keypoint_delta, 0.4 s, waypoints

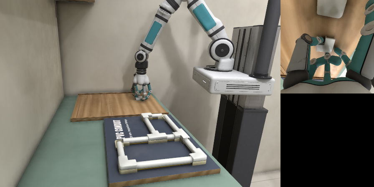R 13 360 1128, 0 100 0, 84 0 -54, 45, tips 0 -31 147, 111 -36 130, 18 24 146, -18 25 146, 20 6 93. Base. Camera 387, 1 28 96, 100 -3 0

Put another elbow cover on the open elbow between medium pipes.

R500500500514500492487500508t500508500i501500499m495494500r504493500l500500500 B499500500
